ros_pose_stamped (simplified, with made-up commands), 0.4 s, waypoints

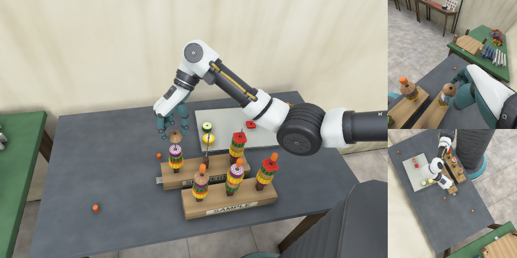R 574 -106 242, -28 21 -94, 58 82 0, 21, tips 15 21 124, 15 70 125, 6 44 65, -10 42 58, -22 41 52. Base. Camera 327 265 791, 29 -58 -76, -87 -48 4
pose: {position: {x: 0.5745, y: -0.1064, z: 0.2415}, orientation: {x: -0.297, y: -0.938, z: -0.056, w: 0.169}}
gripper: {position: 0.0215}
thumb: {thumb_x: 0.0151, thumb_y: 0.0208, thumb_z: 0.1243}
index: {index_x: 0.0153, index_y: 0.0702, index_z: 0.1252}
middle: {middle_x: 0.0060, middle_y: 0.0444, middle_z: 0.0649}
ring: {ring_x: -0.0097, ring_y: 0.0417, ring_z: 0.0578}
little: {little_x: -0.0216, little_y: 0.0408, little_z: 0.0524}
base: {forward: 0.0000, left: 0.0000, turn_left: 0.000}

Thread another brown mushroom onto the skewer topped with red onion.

pose: {position: {x: 0.5740, y: -0.1062, z: 0.2004}, orientation: {x: -0.297, y: -0.938, z: -0.056, w: 0.169}}
gripper: {position: 0.0060}
thumb: {thumb_x: 0.0154, thumb_y: 0.0277, thumb_z: 0.1233}
index: {index_x: 0.0159, index_y: 0.0649, index_z: 0.1242}
middle: {middle_x: 0.0060, middle_y: 0.0444, middle_z: 0.0648}
ring: {ring_x: -0.0098, ring_y: 0.0419, ring_z: 0.0577}
little: {little_x: -0.0213, little_y: 0.0408, little_z: 0.0523}
